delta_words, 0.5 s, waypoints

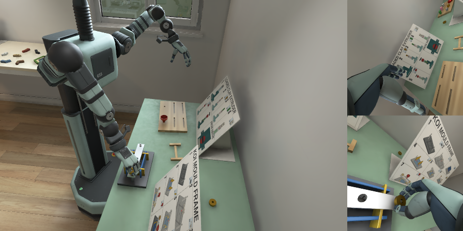R -132 704 554, 0 100 1, 77 0 -64, 22, tips 12 21 105, 20 56 105, 5 56 105, -9 36 47. L 60 462 1104, 0 100 0, -90 0 43, 81, tips 13 10 103, 18 -89 104, 3 -89 105, -11 -90 102. Base. Camera 792, 3 60 80, 100 -6 0

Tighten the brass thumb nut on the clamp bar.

R up 1 cw 52 close 15t500514497i499494498m500493497r500500500 L away 1 B500500500
